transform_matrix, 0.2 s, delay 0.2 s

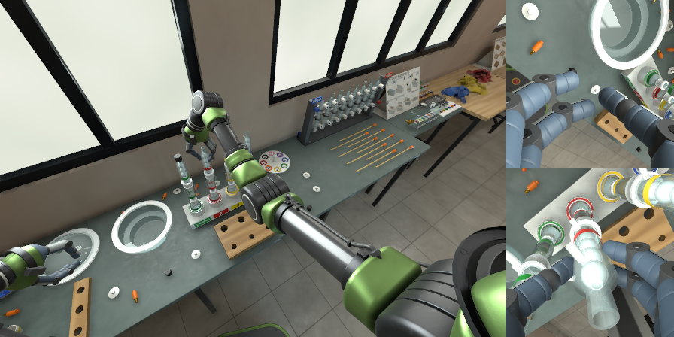R 715 65 1124, -1 -10 -100, -19 -98 10, 21, tips 0 -19 144, 12 19 146, -12 20 146. L 388 429 1111, 37 -16 -91, 83 -38 41, 9, tips 0 16 145, 12 -17 147, -12 -2 144. Base. Camera 110 -13 1692, 66 -12 -74, -18 -98 0
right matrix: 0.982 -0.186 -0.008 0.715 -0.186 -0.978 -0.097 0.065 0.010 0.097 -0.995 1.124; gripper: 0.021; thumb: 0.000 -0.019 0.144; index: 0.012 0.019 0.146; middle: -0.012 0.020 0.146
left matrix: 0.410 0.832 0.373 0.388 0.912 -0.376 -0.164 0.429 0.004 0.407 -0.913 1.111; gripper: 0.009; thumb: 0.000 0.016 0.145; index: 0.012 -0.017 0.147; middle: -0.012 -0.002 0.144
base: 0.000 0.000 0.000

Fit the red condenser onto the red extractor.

right matrix: 0.982 -0.186 -0.015 0.715 -0.187 -0.977 -0.100 0.064 0.004 0.101 -0.995 1.105; gripper: 0.006; thumb: 0.000 0.014 0.125; index: 0.012 -0.010 0.133; middle: -0.012 -0.008 0.133
left matrix: 0.410 0.833 0.372 0.389 0.912 -0.376 -0.164 0.429 0.003 0.406 -0.914 1.111; thumb: 0.000 0.016 0.144; index: 0.012 -0.018 0.147; middle: -0.012 -0.003 0.144
